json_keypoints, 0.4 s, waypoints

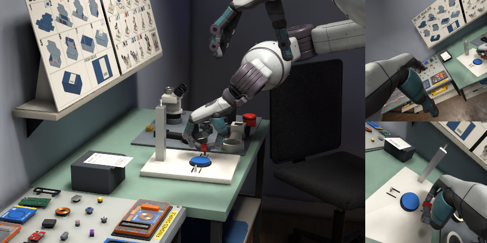R 744 25 44, 4 -2 -100, 100 -4 4, 5, tips 24 40 133, 27 73 135, 8 56 79. L 567 444 426, 0 0 -100, -100 0 0, 119, tips 22 14 152, 30 -130 154, 6 -130 154. Base. Camera 436 1715 662, 21 -93 -30, -98 -22 1
{"right": {"points": [739.4, 27.2, 163.6, 731.9, 25.8, 43.2, 756.5, 24.8, 44.3], "thumb": [24.0, 39.5, 132.6], "index": [26.8, 73.1, 135.4], "middle": [8.4, 55.9, 79.1]}, "left": {"points": [566.6, 444.7, 546.3, 497.4, 444.5, 426.2, 636.4, 444.3, 426.4], "thumb": [21.5, 13.6, 151.9], "index": [29.9, -129.6, 153.6], "middle": [5.8, -130.1, 154.5]}, "base": [0.0, 0.0, 0.000]}

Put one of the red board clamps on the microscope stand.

{"right": {"points": [739.0, 29.4, 152.7, 733.8, 26.3, 32.4, 754.1, 25.6, 33.3], "thumb": [24.4, 43.4, 131.4], "index": [27.8, 70.1, 133.5], "middle": [8.5, 56.0, 79.1]}, "left": {"points": [566.7, 444.9, 546.2, 497.4, 444.7, 426.1, 636.4, 444.5, 426.3]}, "base": [0.1, 0.1, 0.000]}
